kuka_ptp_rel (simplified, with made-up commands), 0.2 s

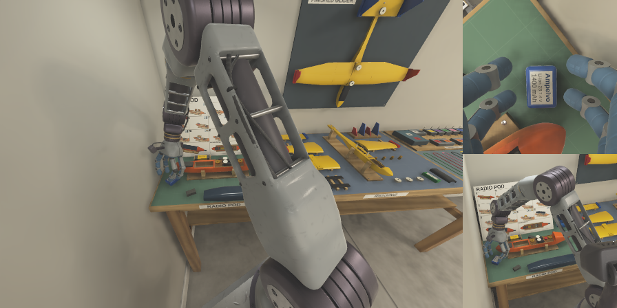R joints -5 36 100 25 55 -37, 823 138 910, -16 34 -93, 90 43 0, 49, tips 18 -33 146, 18 33 147, -18 32 147, -18 -33 146. Torso joints 383. Base. Head -30 38. Camera 296 146 1368, 68 -40 -61, -51 -86 0

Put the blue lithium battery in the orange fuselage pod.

PTP_REL {A1 0.05, A2 1.05, A3 0.13, A4 0.34, A5 -1.05, A6 -0.65}
GRIP(49.5)
